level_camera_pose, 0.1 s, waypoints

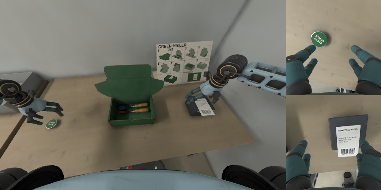R 311 423 298, 0 100 7, 100 0 0, 112, tips 19 -66 131, 19 66 131, -19 66 131, -19 -66 131. L -490 469 224, 1 100 0, 87 -1 49, 78, tips 19 47 131, 19 -47 131, -19 -48 131, -19 47 131. Base. Head 0 52. Camera 565, 0 79 61, 100 0 0
R578606325500600507600500500112t500500500i500500500m500500500r500500500 L377617306501600500587499549078t500500500i500500500m500500500r500500500 B500500500 E500500

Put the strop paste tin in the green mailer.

Ri500500499m500499499r500501499 L365619304500600500590500543078 E499498
